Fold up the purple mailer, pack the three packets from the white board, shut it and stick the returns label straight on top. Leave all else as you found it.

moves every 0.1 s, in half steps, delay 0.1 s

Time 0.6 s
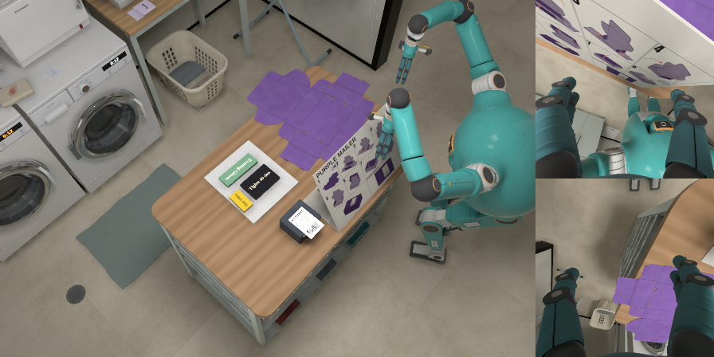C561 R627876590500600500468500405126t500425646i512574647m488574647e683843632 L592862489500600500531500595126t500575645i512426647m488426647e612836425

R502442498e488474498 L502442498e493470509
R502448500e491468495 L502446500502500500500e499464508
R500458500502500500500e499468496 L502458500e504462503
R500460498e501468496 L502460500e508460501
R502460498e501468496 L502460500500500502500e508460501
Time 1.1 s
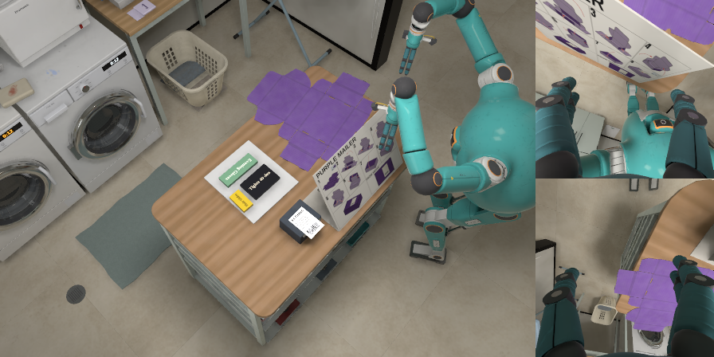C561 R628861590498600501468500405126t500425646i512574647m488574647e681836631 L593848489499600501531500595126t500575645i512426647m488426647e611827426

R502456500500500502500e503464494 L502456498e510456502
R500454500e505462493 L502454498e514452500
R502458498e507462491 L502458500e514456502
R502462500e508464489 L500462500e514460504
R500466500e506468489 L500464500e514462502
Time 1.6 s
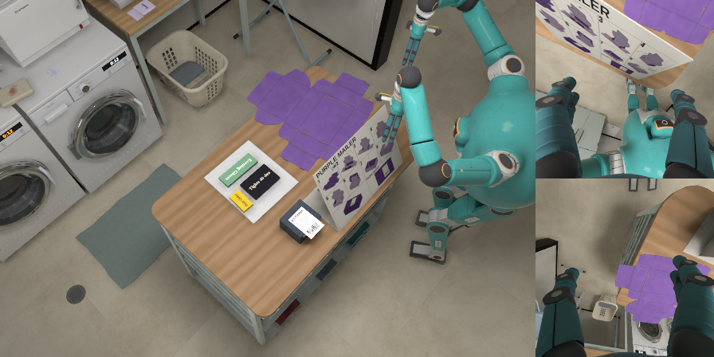C561 R628849589497600501468500405126t500425646i512574647m488574647e682826629 L594835489498600500531500595126t500575645i512426647m488426647e614815427

R498466500e504472484 L500466502e517464507
R496472501500500498500e507474483 L496472501e521464507
R494488501e509482481 L494488501498500498500e523470508
R493506503499500496500 L490506502499500496500e511488508
R493508503 L491508503
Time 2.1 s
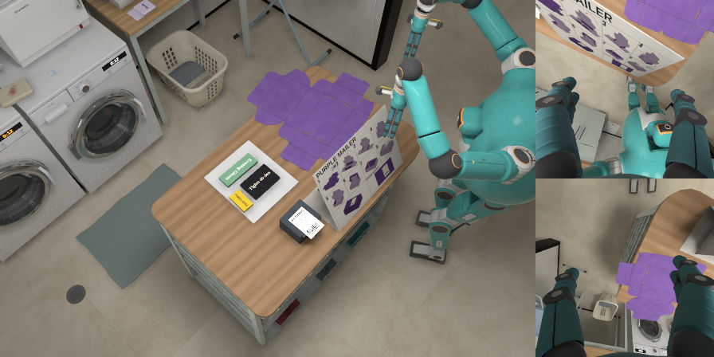C561 R628842590499600500468500405126t500425646i512574647m488574647e683818625 L593828489499600500531500595126t500575645i512426647m488426647e620805429

R496512501
hold
L504490499
L504496499500500500500
B499502498
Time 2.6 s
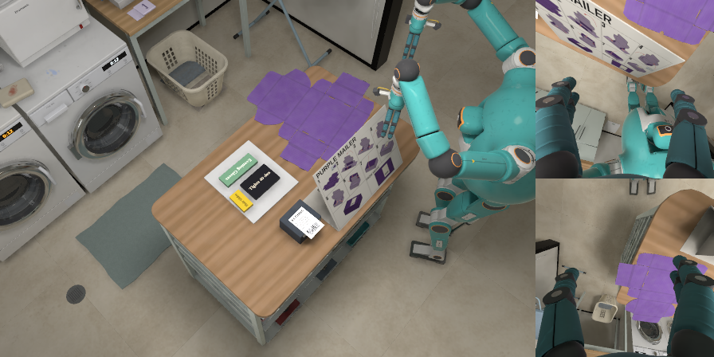C561 R627843590500600500468500405126t500425646i512574647m488574647e683819625 L592830489500600500531500595126t500575645i512426647m488426647e620805429

B498506494
B496511488
B495516483
B493520478
B491524473
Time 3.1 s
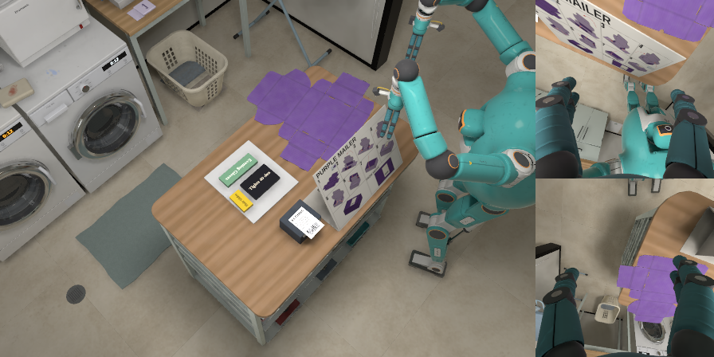C561 R631843588500600500464500407126t500425646i512574647m488574647e687819621 L592829489500600500535500594126t500575645i512426647m488426647e617805428

B490528469
B490532466
B489534464
B489535462
B489536461
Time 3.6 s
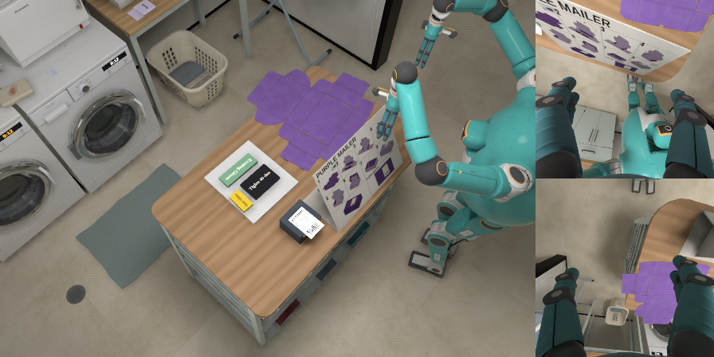C561 R642843580500600500453500412126t500425646i512574647m488574647e701819606 L590830486500600500547500588126t500575645i512426647m488426647e608805423

B488537461
B488536461
B489534463
B490532465
B490530468
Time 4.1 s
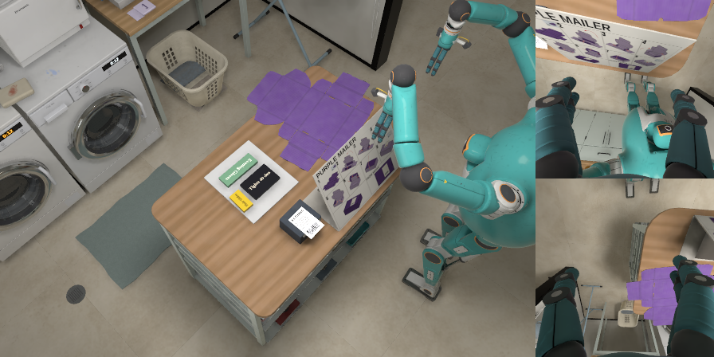C561 R653843568500600500440500420126t500425646i512574647m488574647e716819586 L588829484500600500559500580126t500575645i512426647m488426647e597805419

B491526471
B492522476
B494518481
B496513486
B497508491
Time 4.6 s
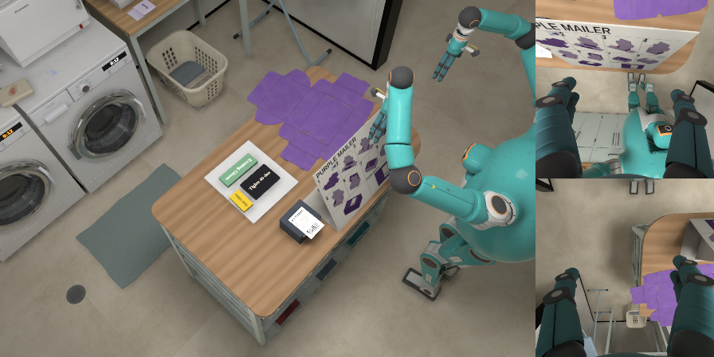C561 R659843560500600500433500426126t500425646i512574647m488574647e724819571 L587829482500600500567500574126t500575645i512426647m488426647e588805417

hold
B500501499
B500502500
B500504500
B500506500
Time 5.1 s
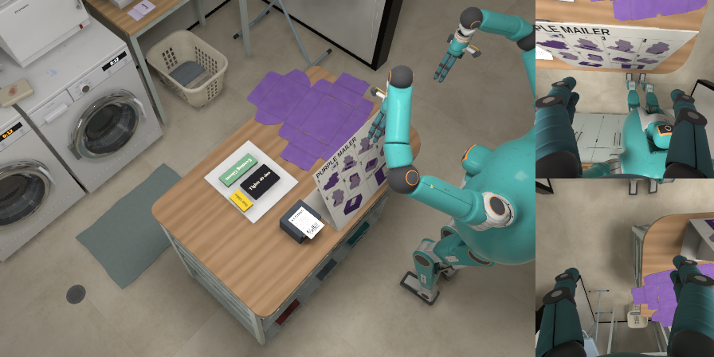C561 R660843560500600500432500427126t500425646i512574647m488574647e725819568 L586829483500600500568500574126t500575645i512426647m488426647e587805416

B500507500
B500509500
B500510500
B500512500
B500513500
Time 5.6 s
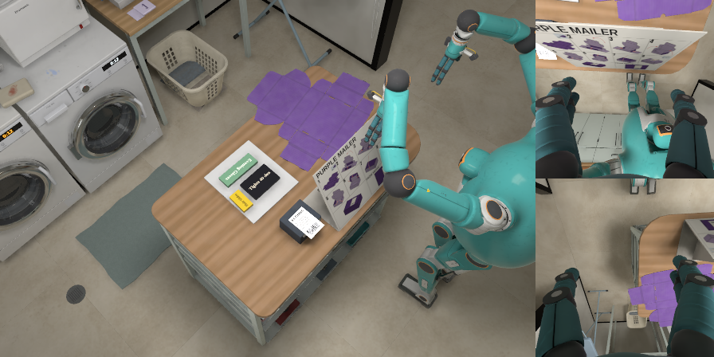C561 R656843556500600500432500427126t500425646i512574647m488574647e722819565 L583829479500600500568500574126t500575645i512426647m488426647e584805413

B500515500
B500516500
B500518500
B500519500
B500520500
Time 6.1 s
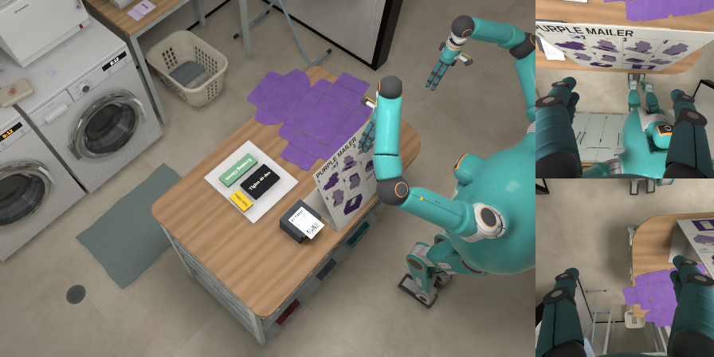C561 R650843550500600500432500427126t500425646i512574647m488574647e716819559 L577829472500600500568500574126t500575645i512426647m488426647e578805407

B500522500
B500523500
B500524500
B500526500
B500527500
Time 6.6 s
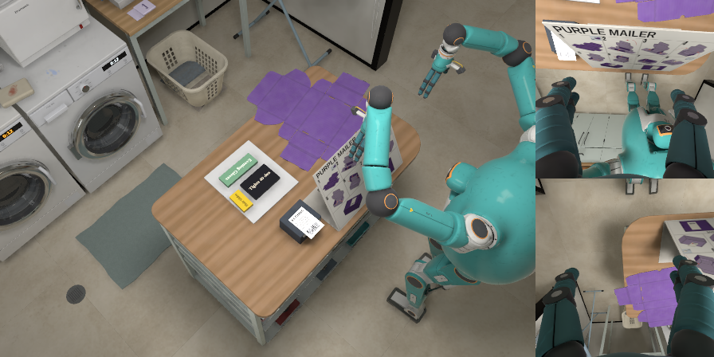C561 R641843540500600500432500427126t500425646i512574647m488574647e708819550 L568829463500600500568500574126t500575645i512426647m488426647e570805398

B500528500
B500529500
B500530500
B500531500
B500532500
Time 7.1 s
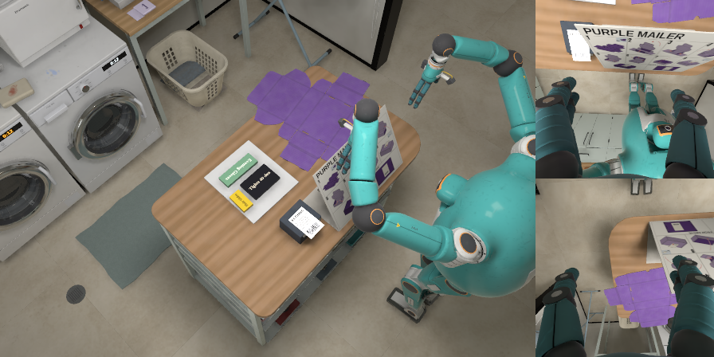C561 R631843529500600500432500427126t500425646i512574647m488574647e697819538 L557829451500600500568500574126t500575645i512426647m488426647e559805386

B500534500
B500534500
B500535500
B500536500
B500536500
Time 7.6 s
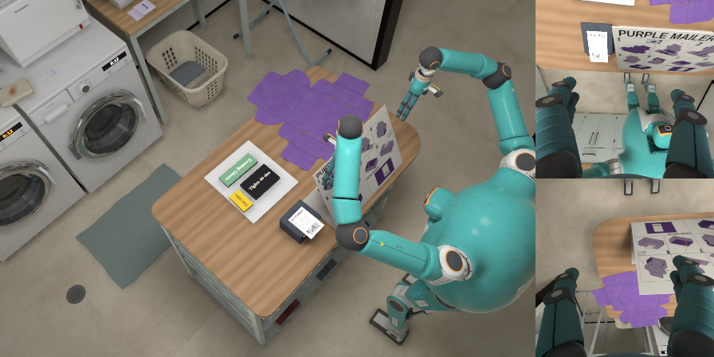C561 R618843515500600500432500427126t500425646i512574647m488574647e684819525 L544829437500600500568500574126t500575645i512426647m488426647e546805373

B500537500
B500538500
B500538500
B500538500
B500539500
